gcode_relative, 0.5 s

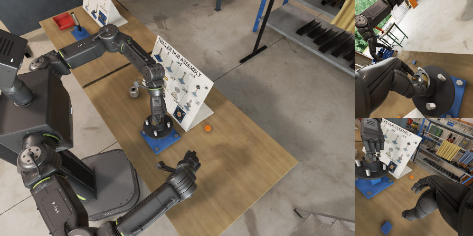R 518 -305 181, -20 28 -94, 82 57 0, 55, tips 13 6 105, 20 73 105, 6 73 105, -8 34 55, -18 33 50. L 474 -68 167, 1 1 -100, 18 98 1, 22, tips 21 -17 104, 11 -65 106, 6 -38 53, -8 -34 48, -18 -34 44. Base. Camera 444 -574 936, 13 52 -84, 96 -29 -3

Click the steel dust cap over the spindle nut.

T1 G91 G1 X0.0 Y0.0 Z0.0 A0.0 B0.0 C0.0 S54.4
T2 G91 G1 X-1.5 Y5.1 Z23.1 A0.0 B0.0 C0.2 S31.9
T2 M100 (thumb) -6.5 6.3 0.0
T2 M100 (index) 1.1 -4.4 -0.1
T2 M100 (middle) 0.0 1.5 8.9
T2 M100 (ring) 0.2 0.6 6.4
T2 M100 (little) 0.2 1.6 3.6
